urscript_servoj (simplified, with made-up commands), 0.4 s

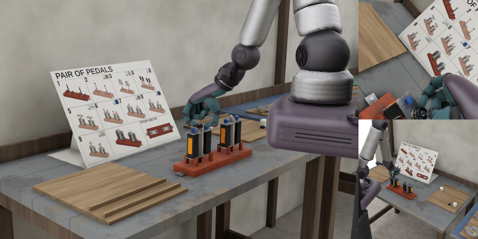R joints 51 27 28 142 -18 -20 -13, 383 -74 923, 0 -1 -100, 100 4 0, 12, tips 18 29 107, 18 67 108, 6 44 75, -10 40 66, -21 39 60. Torso joints 736. Base. Camera -81 1117 1261, 40 -89 -24, -91 -41 1
servoj([0.8818, 0.4770, 0.4802, 2.4740, -0.3200, -0.3478, -0.2220])
rq_move(224)
set_thumb([0.018, 0.029, 0.107])
set_index([0.018, 0.067, 0.108])
set_middle([0.006, 0.044, 0.075])
set_ring([-0.010, 0.040, 0.066])
set_little([-0.021, 0.039, 0.060])
set_torso([0.736])
set_base([0.000, 0.000, 0.0000])

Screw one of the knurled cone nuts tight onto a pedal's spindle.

servoj([0.9337, 0.4934, 0.4916, 2.4461, -0.3698, -0.3231, -0.2082])
rq_move(227)
set_index([0.017, 0.064, 0.107])
set_little([-0.021, 0.039, 0.059])
set_base([0.000, 0.000, -0.0016])
